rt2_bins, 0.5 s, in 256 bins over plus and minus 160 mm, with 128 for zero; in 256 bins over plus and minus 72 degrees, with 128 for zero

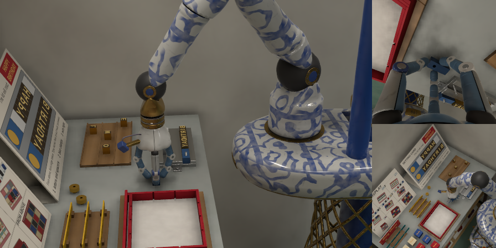R 439 78 25, 0 0 -100, 2 -100 0, 26, tips 0 -20 147, 19 11 147, -19 11 147. Base. Camera 454 1406 851, -6 -89 -46, -100 8 -2

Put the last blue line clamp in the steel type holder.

0 128 128 128 128 128 128 247 128 134 126 121 124 124 136 124 124 128 128 128
